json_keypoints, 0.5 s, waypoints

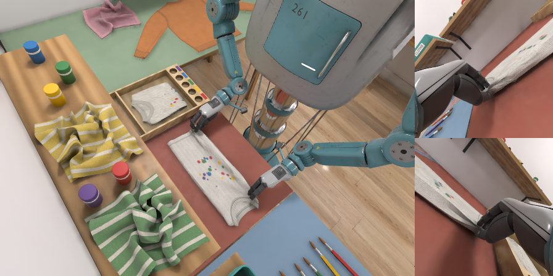R 297 -165 28, 50 -7 -86, 85 -12 51, 9, tips 15 34 124, 22 58 127, 4 59 125. L 341 158 28, 50 -7 -87, -86 12 -50, 11, tips 16 -34 124, 21 -59 126, 4 -62 126. Base. Camera 732 179 866, -44 -29 -85, -69 71 11
{"right": {"points": [236.5, -156.6, 131.0, 284.0, -163.4, 20.1, 309.2, -166.9, 35.0], "thumb": [15.0, 33.9, 123.9], "index": [21.9, 57.9, 127.1], "middle": [4.0, 58.9, 124.8]}, "left": {"points": [281.5, 166.4, 131.5, 327.7, 159.7, 19.9, 354.3, 155.9, 35.5], "thumb": [15.9, -34.2, 123.6], "index": [20.9, -58.7, 126.0], "middle": [4.2, -61.9, 125.8]}, "base": [0.0, 0.0, 0.000]}

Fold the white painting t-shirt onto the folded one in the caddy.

{"right": {"points": [231.9, -156.5, 133.4, 265.4, -160.8, 14.3, 317.4, -168.2, 44.6], "thumb": [15.0, 18.4, 124.3], "index": [21.1, 74.2, 125.4], "middle": [3.9, 74.3, 124.8]}, "left": {"points": [276.1, 166.8, 132.7, 309.7, 161.8, 13.7, 361.6, 154.5, 44.0], "thumb": [15.4, -19.0, 124.4], "index": [20.9, -75.0, 125.4], "middle": [4.1, -74.2, 125.5]}}
